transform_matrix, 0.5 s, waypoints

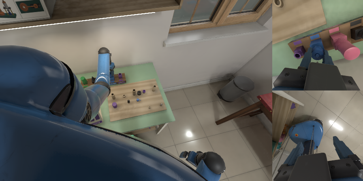R 230 -235 131, 0 0 -100, -8 -100 0, 94. L 523 540 114, 0 0 -100, -21 98 0, 35. Base. Head 30 59. Camera 89 34 891, 44 26 -86, 50 -87 0
right matrix: 0.996 -0.085 -0.002 0.230 -0.085 -0.996 -0.003 -0.235 -0.001 0.003 -1.000 0.131; gripper: 0.094
left matrix: -0.978 -0.209 -0.001 0.523 -0.209 0.978 -0.005 0.540 0.002 -0.004 -1.000 0.114; gripper: 0.035
base: 0.000 0.000 0.000
head: 0.525 1.036

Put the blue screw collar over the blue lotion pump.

right matrix: 0.997 -0.077 0.010 0.230 -0.077 -0.997 0.000 -0.236 0.010 -0.001 -1.000 0.131
left matrix: -0.978 -0.208 -0.008 0.523 -0.208 0.978 -0.009 0.541 0.009 -0.007 -1.000 0.103; gripper: 0.025
head: 0.514 1.036
